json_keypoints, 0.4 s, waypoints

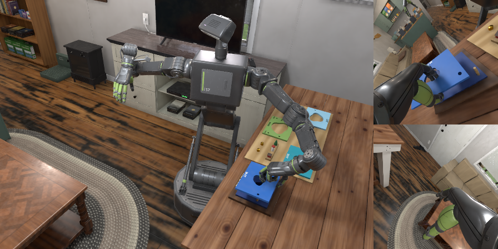R 301 -419 1089, 0 0 -100, 100 0 0, 96, tips 15 -12 123, 21 106 124, 4 106 125, -13 107 122, -28 104 102. L 558 338 940, 4 -9 -100, 24 97 -8, 42, tips 15 -22 124, 23 -79 126, 6 -79 125, -10 -43 56, -22 -42 51. Base. Camera 1463 194 1829, -79 -20 -58, -26 96 2
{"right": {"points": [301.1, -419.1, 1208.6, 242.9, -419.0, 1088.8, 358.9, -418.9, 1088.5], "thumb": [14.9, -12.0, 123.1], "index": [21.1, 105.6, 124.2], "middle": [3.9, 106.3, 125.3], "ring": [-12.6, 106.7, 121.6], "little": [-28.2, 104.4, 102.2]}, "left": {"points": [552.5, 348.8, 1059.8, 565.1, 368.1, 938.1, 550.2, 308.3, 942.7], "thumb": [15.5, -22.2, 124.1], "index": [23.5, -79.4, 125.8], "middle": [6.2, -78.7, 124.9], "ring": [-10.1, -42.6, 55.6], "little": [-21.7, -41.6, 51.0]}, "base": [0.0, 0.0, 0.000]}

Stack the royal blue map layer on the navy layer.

{"right": {"points": [301.0, -419.0, 1208.7, 242.7, -418.9, 1088.9, 358.7, -418.8, 1088.6]}, "left": {"points": [521.6, 354.7, 1047.9, 526.0, 366.0, 926.2, 514.8, 320.6, 930.7], "thumb": [16.9, -39.3, 120.1], "index": [23.4, -70.8, 124.2], "middle": [5.7, -69.7, 122.4], "ring": [-10.5, -42.1, 56.0], "little": [-21.3, -41.5, 51.0]}, "base": [0.0, 0.1, 0.000]}
